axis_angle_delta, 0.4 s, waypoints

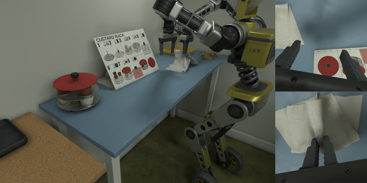R 400 -34 108, 0 0 -100, 15 -99 0, 10. L 389 180 147, 0 -1 -100, 17 99 -1, 80. Base. Camera -343 1077 463, 66 -59 -46, -66 -75 0

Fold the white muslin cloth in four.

right position: 0.4 -0.1 2.7; gripper: 0.6
left position: 0.0 0.0 0.0
base: 0.0 0.0 0.0
